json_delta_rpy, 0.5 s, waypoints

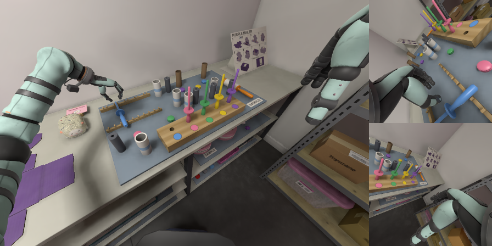R 331 -160 1206, -3 0 -100, 86 -51 -3, 81, tips 13 -10 103, 18 89 104, 3 90 105. L 629 337 973, 5 3 -100, -60 80 -1, 25, tips 13 -21 104, 18 -58 105, 4 -58 105. Base. Head 3 36. Camera 183 5 1304, 68 4 -73, 4 -100 -1

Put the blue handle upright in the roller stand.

{"right": {"position": {"x": 0.1, "y": -0.1, "z": 0.0}, "rotation": {"roll": 0.1, "pitch": 0.0, "yaw": 0.0}}, "left": {"position": {"x": 10.6, "y": 19.3, "z": -77.2}, "rotation": {"roll": -1.5, "pitch": 3.1, "yaw": -0.4}, "thumb": {"thumb_x": 0.1, "thumb_y": 0.2, "thumb_z": 0.0}, "index": {"index_x": 0.0, "index_y": -0.1, "index_z": 0.0}, "middle": {"middle_x": 0.0, "middle_y": 0.4, "middle_z": 0.0}}, "head": {"pan": 0.0, "tilt": -0.1}}
